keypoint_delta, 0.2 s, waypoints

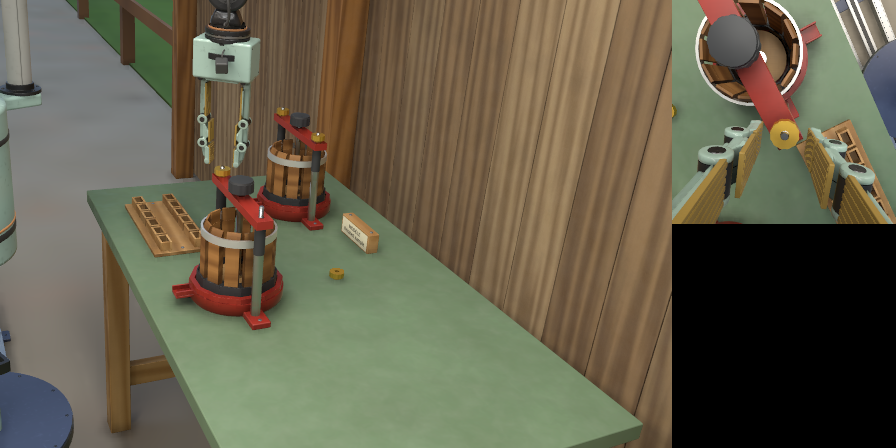R -187 551 1570, 0 100 0, -99 0 15, 48. Base. Camera 832, 4 40 91, 100 -9 0

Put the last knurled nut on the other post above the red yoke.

R525472501505501499493500501 B500500500
